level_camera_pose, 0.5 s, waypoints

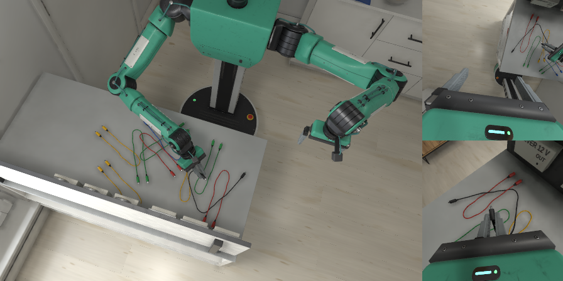R 33 1359 413, 44 77 -46, -73 1 -69, 12. L 406 963 396, 0 100 0, -95 0 30, 110. Base. Camera 1468, 5 92 39, 100 -6 0
R508840353544577454427501431012 L602741349500600500405500530110 B500500500

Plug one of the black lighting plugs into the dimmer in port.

R491844336506577436400500491000
